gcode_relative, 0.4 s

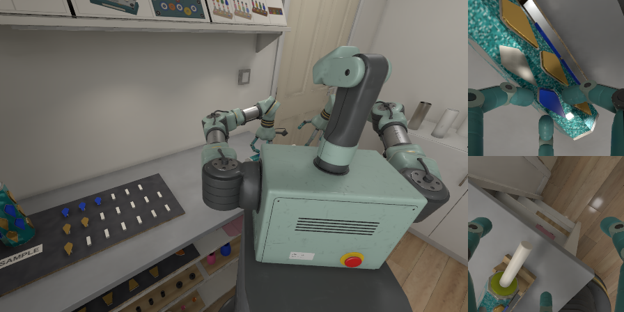R 726 -208 136, 29 24 -93, -71 -59 -38, 138, tips 0 -77 146, 67 38 146, -67 39 147. L 576 56 106, 0 1 -100, -85 -52 0, 34, tips 0 28 132, 20 -12 132, -21 -12 132. Base. Camera -335 196 659, 84 0 -54, 3 -100 5

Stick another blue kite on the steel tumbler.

T1 G91 G1 X0.0 Y-0.3 Z0.0 A0.0 B0.0 C0.0 S138.6
T2 G91 G1 X-26.5 Y59.5 Z17.0 A-0.4 B0.2 C7.6 S43.2
